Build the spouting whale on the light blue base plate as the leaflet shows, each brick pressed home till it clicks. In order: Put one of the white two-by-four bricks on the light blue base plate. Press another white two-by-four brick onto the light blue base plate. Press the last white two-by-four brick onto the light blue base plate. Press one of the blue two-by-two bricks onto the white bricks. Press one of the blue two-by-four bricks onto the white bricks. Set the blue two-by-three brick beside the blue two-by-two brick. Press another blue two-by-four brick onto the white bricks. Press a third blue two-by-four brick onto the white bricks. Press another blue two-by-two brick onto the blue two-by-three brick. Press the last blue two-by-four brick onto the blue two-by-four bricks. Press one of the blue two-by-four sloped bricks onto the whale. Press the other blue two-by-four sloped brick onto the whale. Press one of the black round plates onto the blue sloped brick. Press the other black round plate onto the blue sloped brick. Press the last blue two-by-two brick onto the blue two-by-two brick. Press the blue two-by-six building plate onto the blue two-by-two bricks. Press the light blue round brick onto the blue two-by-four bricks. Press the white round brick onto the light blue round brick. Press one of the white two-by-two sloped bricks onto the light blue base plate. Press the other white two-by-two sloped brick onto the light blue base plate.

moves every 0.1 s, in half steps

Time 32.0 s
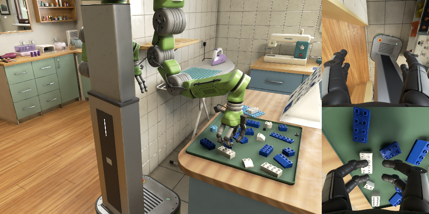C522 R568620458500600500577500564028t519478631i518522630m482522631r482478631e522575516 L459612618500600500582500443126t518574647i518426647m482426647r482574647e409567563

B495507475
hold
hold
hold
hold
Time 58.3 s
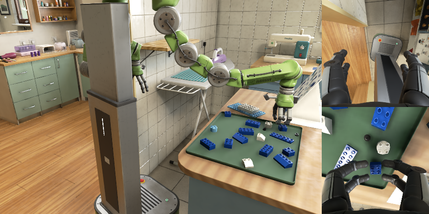C522 R642621507500600500522500598027t518478630i518522631m482522631r482478631e566565518 L461612618500600500580500441126t518574647i518426647m482426647r482574647e408568566

hold
hold
hold
R498496500
R496496500
hold
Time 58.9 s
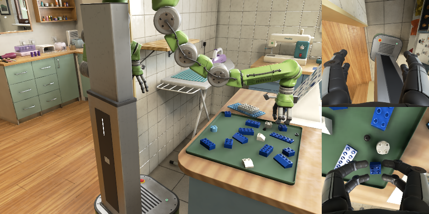C522 R642621507500600500522500597027t518478630i518522631m482522631r482478631e565565519 L461612618500600500580500441126t518574647i518426647m482426647r482574647e407568566

hold
hold
R496508502
R496520502498498500500
R496520502
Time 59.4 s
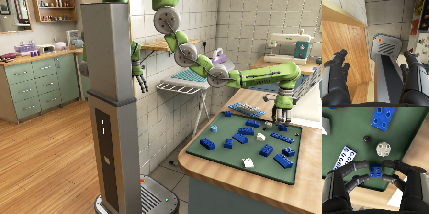C522 R641624508500600500521501598027t518478630i518522631m482522631r482478631e565566519 L461612618500600500580500441126t518574647i518426647m482426647r482574647e407568566

R498514500
R498510500
R498506500t500503501i500497500m500497500r500503500
R496502500t500506501i500495500m500495500r500505500
R496500500t500505500i500495500m500495500r500505500
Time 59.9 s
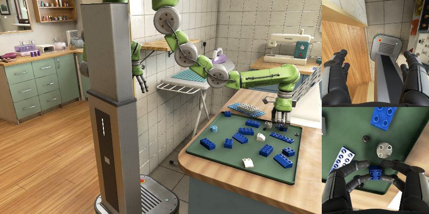C522 R641626508500600499521501598020t518483631i518519631m482518631r482482631e565566519 L461612618500600500580500441126t518574647i518426647m482426647r482574647e407568566

Rt500503500i500495500m500495500r500506500
Rt500502500i500495500m500496500
Rt500502500i500497500m500499500r500501500
R498500500t500499499i500499499m500497498r500503498
R498496500t500501498i500495497m500493496r500508496
R498482500t500505496i500490494m500487493r500513493
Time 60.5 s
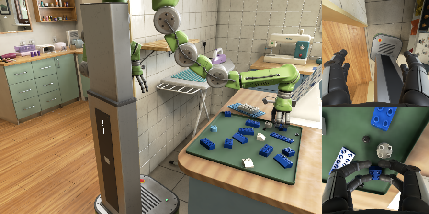C522 R641626508500600499521501598012t518485630i518513630m482516631r482484631e565566519 L461612618500600500580500441126t518574647i518426647m482426647r482574647e407568566

R498464502500502500500t500507495i500488493m500484491r500516490
R494452514500510500500t500505497i500492495
R485448532500518500500i500497499r500516491
R475456557500522500500t500499501i500502501m500487493r500513493
R468466581500522500500t500496504i500510506m500496500r500503499
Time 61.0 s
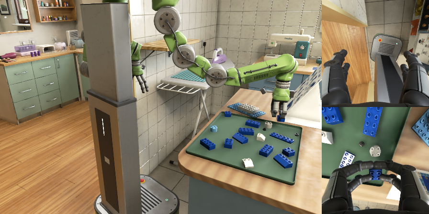C522 R638615514501600499533500595000t518490627i518504625m482516631r482484631e563567522 L461612618500600500580500441126t518574647i518426647m482426647r482574647e408568566

R466478591502522502500i500509506r500504499
R464482593502524502500t500498503m500495499
R464486593500524500500m500495498r500505498
R464490593500522500500m500494498
R464492593500522502500m500494497r500506497
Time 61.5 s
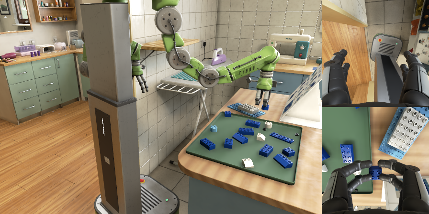C522 R629610540501600499552500585010t518487631i518513631m482516632r482484632e555570532 L461612618500600500580500441126t518574647i518426647m482426647r482574647e407568566

R464494593502522502500m500493497r500507497
R464498591502522500500
R462502591500522500500m500492496r500508497
R464506591500522500500
R466512591502522500500m500491495r500509496
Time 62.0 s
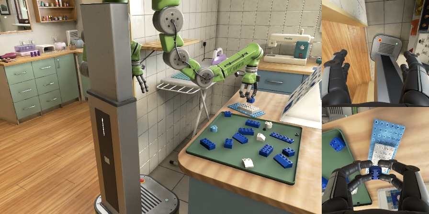C522 R619611565500600499569501572010t518487631i518513631m482516632r482484632e550573542 L461612618500600500580500441126t518574647i518426647m482426647r482574647e407568566

R468520585502524500500r500509495
R470526573502522500500r500510495
R477526553502520500500m500490494r500510494
R483524536502516500500r500511494
R492514516502508500500m500489494
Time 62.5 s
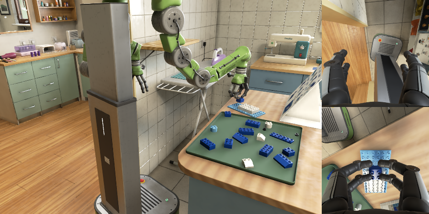C522 R613617582500600499581500558010t518487631i518513631m482516632r482484632e548576548 L461612618500600500580500441126t518574647i518426647m482426647r482574647e407568566

R496502504m500489493r500512493
Rm500488493
R498500498500500500500r500513493
Rm500487492r500513492
R498512498
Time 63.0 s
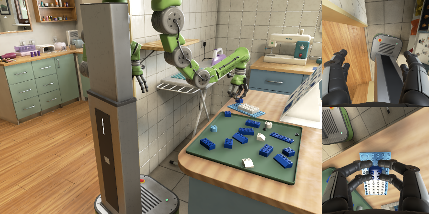C522 R613618584500600500583500556010t518487631i518513631m482516632r482484632e547576548 L461612618500600500580500441126t518574647i518426647m482426647r482574647e407568566

R498524498m500486492r500514492
R498522498r500514491
R498516498m500485491r500515491
R500510498
R500508496r500516490
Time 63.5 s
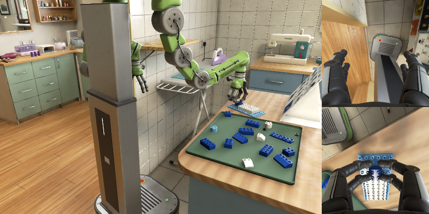C522 R613624583500600500583500556010t518487631i518513631m482516632r482484632e547577548 L461612618500600500580500441126t518574647i518426647m482426647r482574647e407568566

R498504496m500484490
R496502498
Rm500483490r500517489
R500500498m500483489
R500500500m500482489r500518488
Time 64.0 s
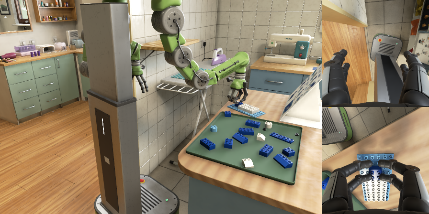C522 R613624583500600500583500556010t518487631i518513631m482516631r482484632e546578547 L461612618500600500580500441126t518574647i518426647m482426647r482574647e407568566

R498502502
R498510502r500519488
R496520500m500481488r500519488
R494528498r500520488
R494532498m500480488
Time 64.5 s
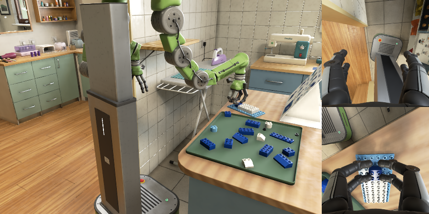C522 R613626583501600500583499556010t518487631i518513631m482516630r482483630e546578547 L460612618500600500580500441126t518574647i518426647m482426647r482574647e407568566

R494532498r500521489
R494526500t500496500i500505500m500483491r500518491
R496510498t500490500i500510500m500489493r500512493
R498494498t500486500i500515500m500496495r500505495
R500490500t500487501i500513500m500499496r500501496
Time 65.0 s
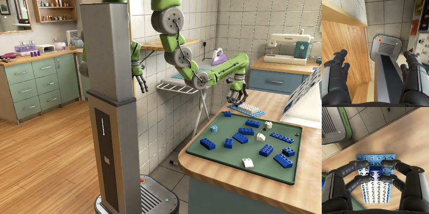C522 R613627583500600499583500556028t518477631i518522631m482517628r482484628e546578547 L461612618500600500580500441126t518574647i518426647m482426647r482574647e407568566

Rm500501497r500498497
R496494498m500503500r500496500
Rm500506502r500494502
Rt500500499m500510504r500490504
Rt500501499m500509504r500491504
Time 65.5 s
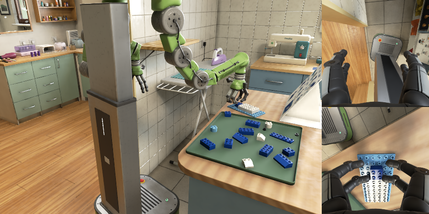C522 R613625583500600500583500556045t518469632i518530631m482522627r482479627e546578547 L461612618500600500580500441126t518574647i518426647m482426647r482574647e407568566

Rm500507503r500493503
R500500498
hold
hold
hold
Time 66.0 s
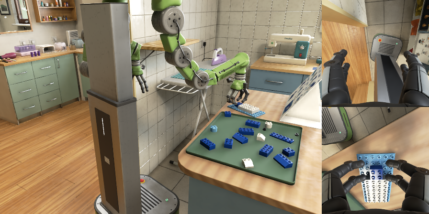C522 R613626583500600500583500556044t518470631i518530631m482530631r482470631e546578547 L461612618500600500580500441126t518574647i518426647m482426647r482574647e407568566

R496488490500490500500t500507500i500495500m500495500r500505500
R495478476500480500500
R491476452500476500500i500495500m500495500r500505500
R488480430500476500500i500495500m500495500r500504500
R484482412500476500500r500503500
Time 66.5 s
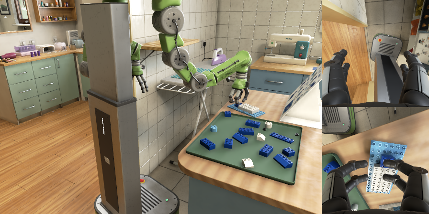C522 R611621573500600500572500569031t518477631i518524631m482524631r482476631e543579543 L461612618500600500580500441126t518574647i518426647m482426647r482574647e407568566

R483484400500476500500t500497500i500499500m500499500r500501500
R481486393500476500500t500503498i500492497m500492497r500508497
R481490391498476502500t500501500i500499500m500499500r500501500
R481492393498476502500t500504499i500495498m500495498r500505498
R481494393498476500500t500500501i500503501m500503501r500497501
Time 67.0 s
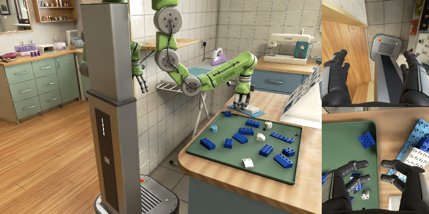C522 R606618542500600501552499585023t518479630i518518629m482518629r482481629e535581532 L461612618500600500580500441126t518574647i518426647m482426647r482574647e407568566

R483496392498476500500m500503501
R483498392498476502500
R481502393498476502500e481484475 Le500502500
R481504393498476500500
R483506400498476500500
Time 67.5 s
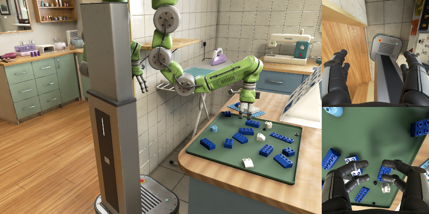C522 R601618512500600501531499595027t518478631i518521630m482522630r482478630e529578524 L461612618500600500580500441126t518574647i518426647m482426647r482574647e407569566

R484510410498476500500
R488512430498478500500
R491514452498482500500
R495508476
R498502492
